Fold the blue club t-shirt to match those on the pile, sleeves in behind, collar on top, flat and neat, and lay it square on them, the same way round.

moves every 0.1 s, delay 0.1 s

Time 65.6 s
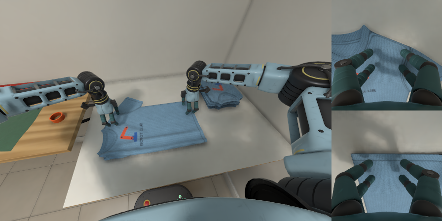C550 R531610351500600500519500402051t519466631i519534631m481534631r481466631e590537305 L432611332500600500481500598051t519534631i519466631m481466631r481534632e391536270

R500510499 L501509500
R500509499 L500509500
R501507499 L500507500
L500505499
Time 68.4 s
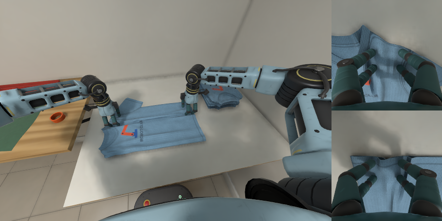C550 R531614352500600500519500402041t519471631i519529631m481529631r481471631e589539306 L433614332500600500481500598041t519529631i519472631m481472631r481529631e391538272

Rt500527489i500462480m500462480r500538480 Lt500472488i500539478m500539478r500461478
Rt500516494i500478489m500477489r500522489 Lt500484494i500522489m500522489r500478489
Rt500507499i500492498m500488496r500511496 Lt500492498i500510497m500513495r500486495
Rt500502501i500498501m500494500r500505500 Lt500497501i500502501m500506499r500494499
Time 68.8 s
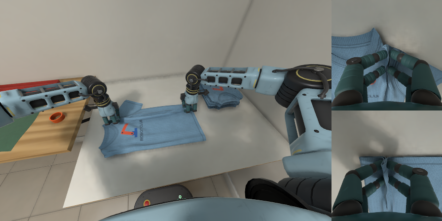C550 R531615351500600500519500402001t519489626i519506624m481509626r481492626e589539305 L433615332500600500481500598001t519512626i519495624m481492626r481508626e391538271

Rt500501501i500499501m500497500r500503500 Lt500498501i500501501m500504500r500496500
Rt500498501i500503502m500501501r500500501 Lt500501501i500497502m500500501r500500501
Rt500493502i500509503m500508502r500493502 Lt500506502i500490504m500493503r500507503
Rt500489503i500514504m500513503r500488503 Lt500510502i500486504m500488503r500512503
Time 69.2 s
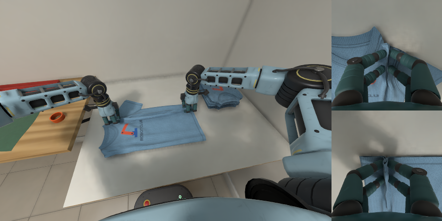C550 R531614351500600500519500402004t519488628i519509627m481510628r481490628e589539305 L433614332500600500481500598004t519512629i519492627m481491628r481509628e391538271

Rt500489503i500513504m500513503r500487503 Lt500510502i500486503m500487503r500513503
Rt500491503i500512503m500512503r500488503 Lt500508502i500488502m500488502r500513502
Rt500493501i500509502m500509502r500490502 L500502500t500506502i500490502m500490502r500510502
Rt500495501i500508501 Lt500504501m500492501r500508501
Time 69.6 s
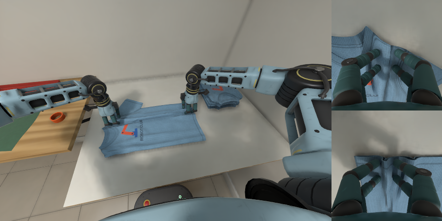C550 R531614352500600500519500402026t519478631i519521631m481522631r481479631e589539306 L433614332500600500481500598028t519523631i519479631m481479631r481521631e391538272

Rt500499500i500502500m500502500r500498500 Lt500501500i500497501m500497501r500503501
Rt500509498i500488497m500489497r500512497 Lt500490497i500513496m500514496r500487496
Rt500519493i500473490m500474490r500527490 Lt500480493i500528489m500529489r500471489
Rt500527488i500462480m500462480r500538480 Lt500473487i500540478m500540478r500460478
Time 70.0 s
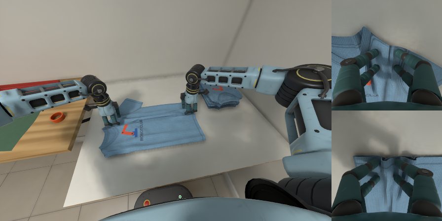C550 R531614352500600500519500402022t519480630i519519630m481520630r481481630e589539306 L433614333500600500481500598022t519519630i519481630m481481630r481519630e391538272

Rt500520491i500471484m500471484r500529484 Lt500480491i500529484m500529484r500471484
Rt500510497i500485493m500484493r500516493 Lt500489496i500515493m500517492r500483492
Rt500505500i500492498m500491498r500509498 Lt500495499i500508498m500509497r500490497
Rt500503500i500496499m500495499r500505499 Lt500497500i500504500m500506499r500494499
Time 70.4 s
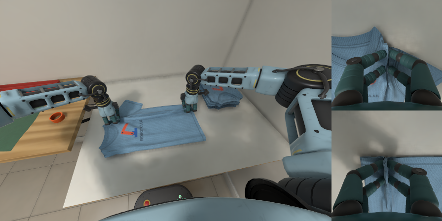C550 R531615351500600500519500402001t519490628i519507627m481509627r481492627e589539305 L433615332500600500481500598002t519511628i519492627m481492627r481509627e391538271

Rt500501501i500498500m500497500r500503500 Lt500499501i500502501m500503500r500497500
Ri500498500m500498500r500502500 Lt500497500i500503500m500504499r500496499
Lt500494498i500507497m500508497r500491497
Rt500505499i500493498m500493498r500507498 Lt500492497i500511495m500512495r500488495
Rt500514494i500479489m500479489r500521489 Lt500483492i500524486m500525486r500475486
Rt500524486i500467476m500466476r500533476 Lt500475485i500534474m500535474r500465473
Rt500526484i500464472m500464472r500536472 Lt500474484i500534473m500536472r500464472
Rm500464472 Li500534473
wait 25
R501497498 L500496498
R501492497 L500491498
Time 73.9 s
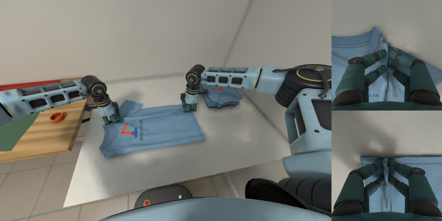C550 R531614352500600500519500402000t519491629i519507628m481508628r481492629e589539305 L433614332500600500481500598001t519510629i519493628m481492628r481508628e391538271

R501485496 L500485497
R501480496 L500481495
R501477494 L501478493
R501476493 L501475493
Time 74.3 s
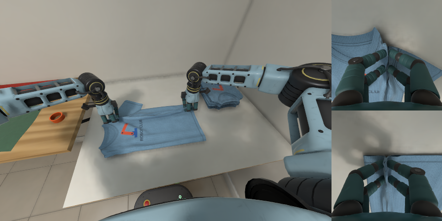C550 R532610350500600500519500402000t519490629i519507628m481508628r481492629e590537304 L433610331500600500481500598000t519510629i519493628m481492628r481508628e390537270

R502474492e505488495 L501474492e498487494
R502472491e506487494 L501472491
R503471489e506488494 L501471488
R503470486e507488493 L502470486
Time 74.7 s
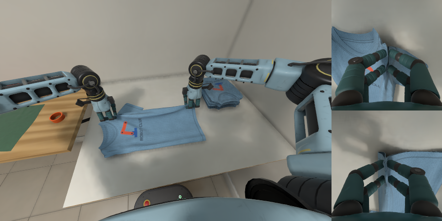C550 R532602348500600500519500402000t519490629i519507628m481508628r481492629e592534302 L433602329500600500481500598000t519510629i519493628m481492628r481508628e389533267

R503469484 L502469484
R503468482 L503469482
R503469480 L503469480
R504470478 L503470478
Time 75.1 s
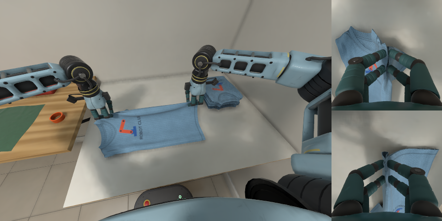C550 R533592344500600501519500402000t519490629i519507628m481508628r481492629e595530299 L434592324500600501481499598000t519510629i519493628m481492628r481508628e387529263

R504471477 L504471477
R505472475 L504472475
R505474474 L504474473
R505476472 L504476472
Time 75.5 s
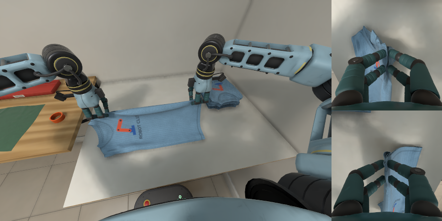C550 R534582336500600501519501402000t519490629i519507628m481508628r481492629e599527296 L435582317500600501481499598000t519510629i519493628m481492628r481508628e385526259

R505478471 L504478471
R505481471 L504481471
R505484471 L505484471
R505487472 L505487472
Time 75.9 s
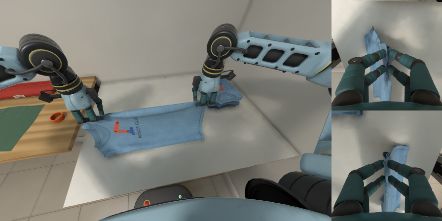C550 R536575327500600501519501402000t519490629i519507628m481508628r481492629e603526292 L436575308500600501481499598000t519510629i519493628m481492628r481508628e382525253

R505489473 L505489473
R504491474 L504491474
R504493475e508498490 L504493475
R504494476e507497490 L504494477
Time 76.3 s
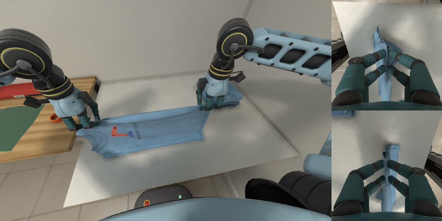C550 R537571319500600501519501402000t519491629i519507628m481508628r481492629e607526288 L438571299500600501481499598000t519510629i519493628m481492628r481508628e380525249

R503496479 L503495479
R503497482 L503497482
R502498489 L502498488
hold
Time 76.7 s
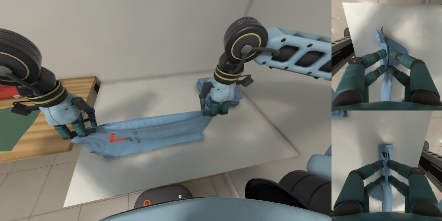C550 R538569312500600501519500402000t519491629i519507628m481508628r481492629e609525285 L439569292500600501481499598000t519510629i519493628m481492628r481508628e379525246

hold
hold
hold
hold
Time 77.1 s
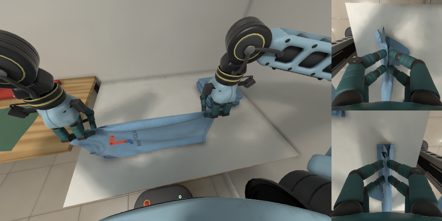C550 R539569310500600500519500402000t519491629i519507628m481508628r481492629e610525284 L439569291500600500481500598000t519510629i519493628m481492628r481508628e379525245

hold
hold
hold
hold
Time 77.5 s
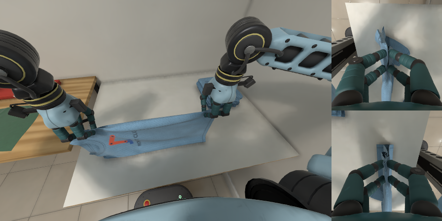C550 R539569310500600500519500402000t519491629i519507628m481508628r481492629e610525285 L439569291500600500481500598000t519510629i519493628m481492628r481508628e379525245

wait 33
R501498493 L501498493
R502496487 L502496487
R503495482 L503495482e498497491
R503495482 L502496482
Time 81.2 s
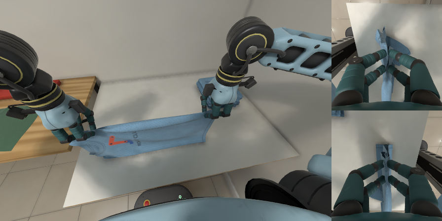C550 R539569309500600500519500402000t519491629i519507628m481508628r481492629e610525284 L439568289500600500481500598000t519510629i519493628m481492628r481508628e379525244

R502501492498500500500 L501502492498500499500
R500508505496500500500 L499509504496500499500
R498515515494500499500 L498515514494500499500
R497518520494500499500 L497518519493500499500
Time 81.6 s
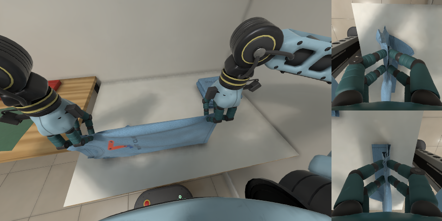C550 R539569306500600499519499402000t519491629i519507628m481508628r481492629e611526284 L440569287500600499481501598000t519510629i519493628m481492628r481508628e378525244

R496520521494500499500 L496519520493500499500
R496521521493501499500 L496520520493500499500
R496522522493500499500 L496522521493500499500
R496523523492500498500 L496523523493500499500
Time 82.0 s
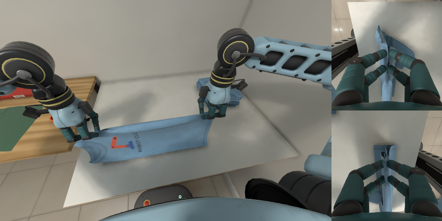C550 R538575313501600490519490402000t519491629i519507628m481508629r481492629e608527288 L439575293502599490481510598000t519510629i519493628m481492628r481508628e380526249

R496523525492500498500 L496524524493500499500
R496524525492500498500 L496524524492500499500
R496525526492500499500 L496525524492500498500
R496525526492500499500e477506520 L496525524491500498500
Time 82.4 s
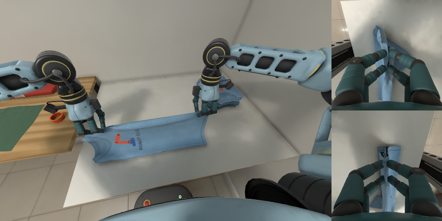C550 R537583321504598480519480404000t519491629i519507628m481509629r481492629e602529294 L437583301503598480481520596000t519510629i519493628m481492628r481508628e383528256

R496526526491500499500e475506520 L496525524491500498500
R496526525491500499500 L496526524491500499500
R496526525491500498500 L496526524491500499500e519508527
R496526525491500498500 L496526524491500499500
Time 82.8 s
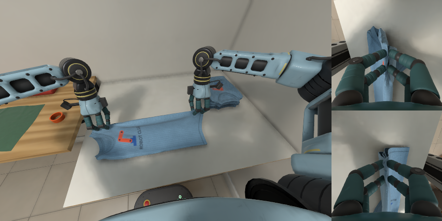C550 R535592329505595469518469407000t519491629i519507628m481509629r481492629e594531301 L436592309505595469482531593000t519510629i519493628m481492628r481508628e387531265

R496525525491500498500 L496525523491500498500
R496525524491500499500 L497524523491500498500
R496524523492500499500 L497524522492500498500
R496523522492500499500 L497523521492500499500
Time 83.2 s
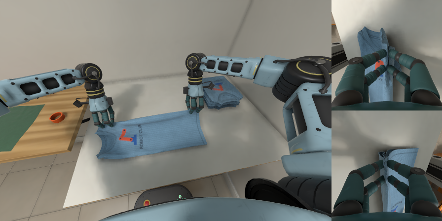C550 R534600338507591458518458411000t519491629i519508629m481509629r481493629e584536307 L435600317507591458483542589000t519509629i519493628m481492628r481508628e394535274

R496522521493500499500 L497522520493500499500
R496521520494500499500i500464471 L497520519494500499500
R497520519495500499500 L497519518495500499500
R497517517496500499500 L497517516496500500500
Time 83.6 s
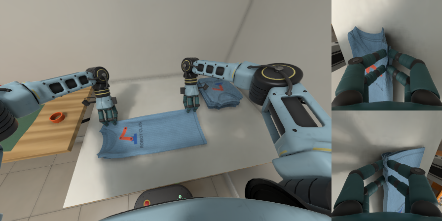C550 R533608345508586450517449416000t519491629i519508629m481509629r481493628e572543311 L434608324509586450484551584000t519509628i519493628m481492629r481508628e403541281

R498512511497500499500 L498512510497500500500
Rm500463471
L500501501
hold
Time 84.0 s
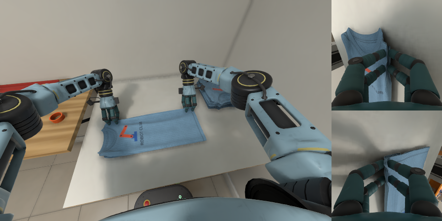C550 R532613349509584446516445418000t519491629i519508629m481509629r481493628e561548312 L433612328509584446484555582000t519509628i519493628m481492629r481508628e410546285

hold
hold
hold
R500498498501500500500t500521487i500468476m500467476r500531477 L500499499501500500500t500479488i500531478m500532477r500469478
Rt500507496i500486492m500485492r500513492 Lt500493496i500513492m500514492r500486492
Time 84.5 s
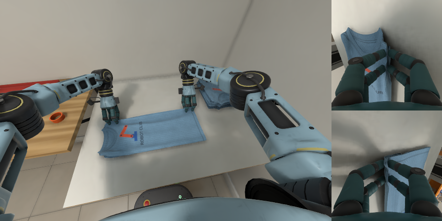C550 R532613350509584446516445418000t519491629i519508629m481509629r481493628e561548313 L433612328509584446484555582000t519509628i519493628m481492629r481508628e410546286

Rt500491501i500508501m500507501r500491501 L500498499t500509502i500492501m500492501r500508501
R501498499501500500500t500486502i500515502m500514502r500484502 L500498499501500500500t500514503i500485503m500485503r500515503
Rt500485503i500518503m500517503r500482503 L500497499t500515503i500482503m500483503r500518503
R500497499502500500500t500491502i500512502m500512502r500488502 L500498499502500500500t500509501i500488502m500488502r500512502
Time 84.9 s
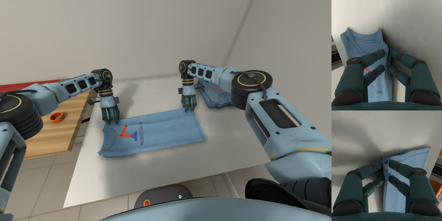C550 R532612350509584447516446417012t519484629i519512629m481513629r481487629e562548313 L433612328509584447484554583012t519516630i519488629m481487629r481513629e410546285

R500498499i500505501m500505501r500496501 L500498499t500504500i500495500m500496500r500505500
R500498500m500501500r500498501 Li500499500
R500498500501500501500t500497501m500499500 L500498500501500501500r500501500
R500498500502500501500i500499500 L500498500502500501500
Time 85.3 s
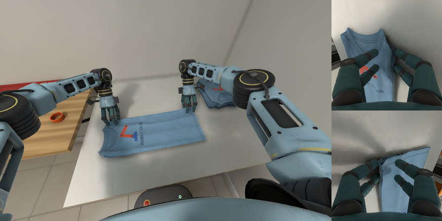C550 R532612350509585448516448416030t519478631i519524631m481524631r481477631e563547313 L433612329509585448484553584031t519523631i519476631m481476631r481523631e409545285

R500497502505500501500 L500496502505500501500i500501500m500501500r500499500
R500494504508500501500 L499494505508500501500t500496500i500506499m500507499r500494499
R499492507510500502500r500501500 L499491507510500501500t500501500i500500501m500501500r500501500
R499490507512500502500t500495500i500506500m500506500r500495500 L499490507512500502500t500499500i500502500m500502500r500499500
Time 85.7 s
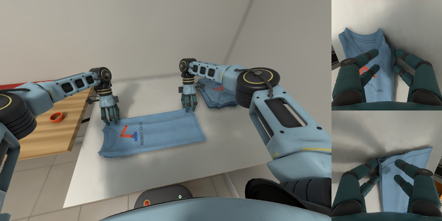C550 R532611351508587452517452414031t519475632i519523631m481523631r481476631e565545312 L432611329508588452483548586030t519523631i519478631m481478631r481522631e407543284

R499487507513500503500t500485500i500517500m500517500r500484500 L499487507513500502500t500504500i500496500m500495500r500505500
R499485505514500503500 L499486505514500502500t500511501i500488501m500487501r500512501
R499483504514500503500t500490499 L499483504514500502500t500516500i500482500m500482500r500517500
R500482502514500502500 L500482503514500502500m500484500r500515500
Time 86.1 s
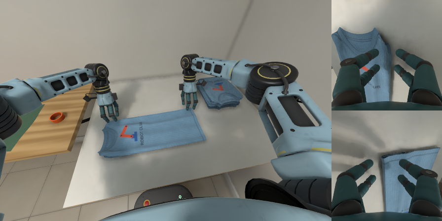C550 R531607354506594465518465408055t519464632i519535631m481535632r481466632e571540311 L432607333506594465482535592035t519527631i519475631m481476631r481525631e403539281

R500481500513500502500 L501481501513500502500
R499482499513500502500 L501482499513500502500t500503500
R498483497512500503500 L503483497512500502500i500498500m500498500
R496484495511500502500 L505484496512500502500
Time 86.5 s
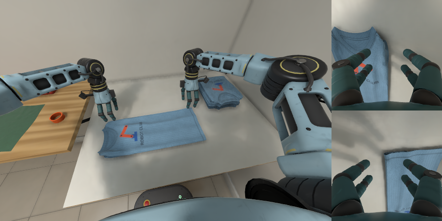C550 R531602355504598481519480404063t519460631i519540631m481540631r481461631e579535309 L432602334503598481482520596062t519539631i519461631m481461631r481539631e397534276

R495485493510500502500 L507485495511500502500
R494486491509500502500 L508486494510500501500e493488490
R494487491509500502500 L508487493508500501500
R495489490507500502500 L508489493507500501500
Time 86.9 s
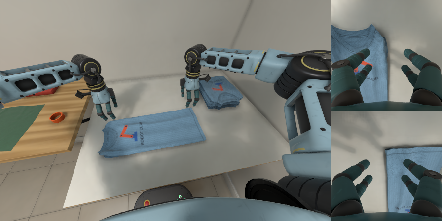C550 R529597354501600493519493402063t519460631i519540631m481540631r481461631e585532306 L434597333501600494481506598063t519540631i519460631m481460631r481540631e393531272

R497493493 L506493495
hold
R499499498501500500500
hold
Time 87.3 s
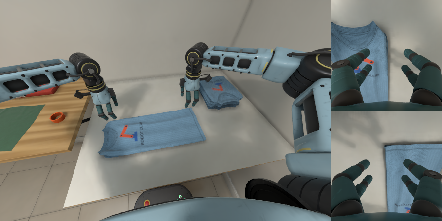C550 R528594352500600500519500402063t519460631i519540631m481540631r481461631e587530304 L436594332500600500481500598063t519540631i519460631m481460631r481540631e392528270

R500499499
hold
R499499496500502500500 L502499499500502500500
R496500492500506500500 L506500500500507500500
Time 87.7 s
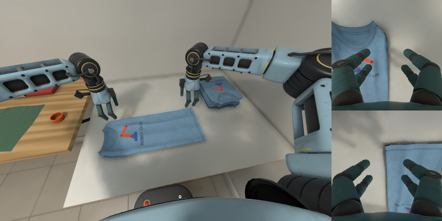C550 R528594352500600500519500402063t519460631i519540631m481540631r481461631e588530304 L436594332500600500481500598063t519540631i519460631m481460631r481540631e392528270

R493500487500510500500 L510500500500511500500
R491500484500513500500e498494499 L512500501500515500500
R490500482500514500500 L514500501500517500500
R489500481500515500500 L515500501500518500500
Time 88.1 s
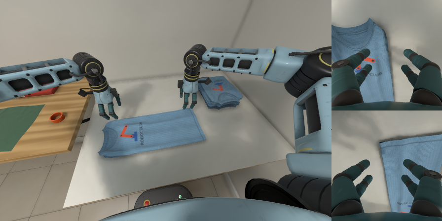C550 R525594348500600501508501400063t519460631i519540631m481540631r481461631e588529304 L439594332500600500494500600063t519540631i519460631m481460631r481540631e393528271

R488500479499516500500 L516500501500519500500
R487500478499517500500 L516501501501519500500
R486501477499518500500 L517501501501520500500
R485501477500519500500 L518501501500520499500
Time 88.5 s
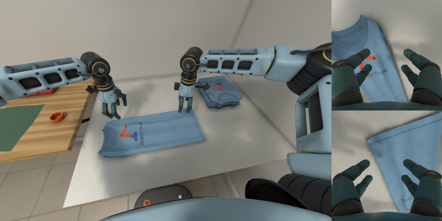C550 R521594341500600500489500401063t519460631i519540631m481540631r481461631e587527303 L444594333500600500516500599063t519540631i519460631m481460631r481540631e396529274

R485501477500519500500 L518501501500521499500
R484501476500519500500 L519502501500521500500
R484502476500519501500 L519502501501521500500
R483502476500520501500 L520503501501521500500
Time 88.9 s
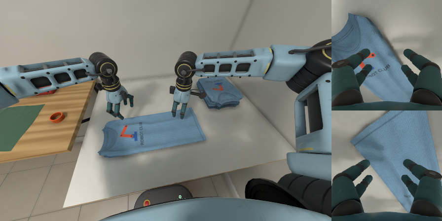C550 R516595334501600501467501406063t519460631i519540631m481540631r481461631e585525304 L450595334500600500539500592063t519540631i519460631m481460631r481540631e399529277

R483502476499520501500 L520503501500521500500
R482502476499520500500 L520503501500520500500
R482503476499520500500 L519503501500520500500
R482503476500520500500 L519503500500519499500
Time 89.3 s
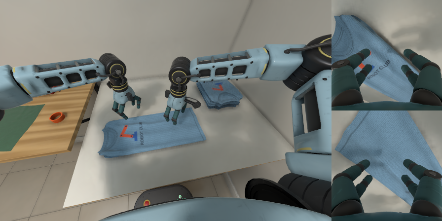C550 R510596326500600500446500416063t519460631i519540631m481540631r481461631e583524305 L457596334500600500560501580063t519540631i519460631m481460631r481540631e403530280

R482503477500519500500 L519504500500519499500e513501508
R481504477500519500500e484492503 L519505500501519500500
R481505478500519501500 L519506500501518500500
R481506478500519501500 L518507499501518500500
